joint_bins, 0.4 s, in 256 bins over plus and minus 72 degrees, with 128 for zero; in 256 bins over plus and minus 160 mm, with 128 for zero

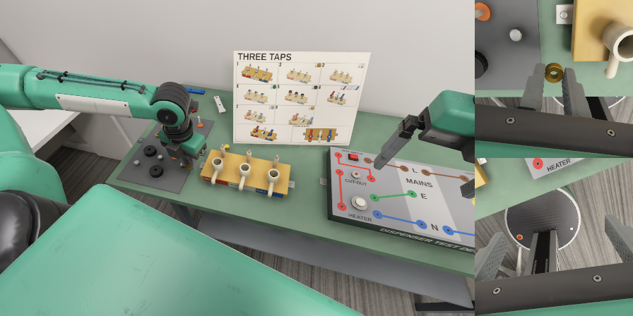R joints 114 45 -84 127 -63 97 -95, 395 -155 287, 0 0 -100, 0 -100 0, 110. L joints 101 74 -110 139 85 -82 65, 374 307 74, -1 0 -100, 0 -100 0, 20. Torso joints 614. Base. Head 25 52. Camera 122 33 543, 55 26 -79, 43 -90 0

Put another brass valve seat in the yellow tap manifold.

128 128 128 128 128 128 128 255 131 101 133 121 138 129 156 40 126 128 128 128 128 128
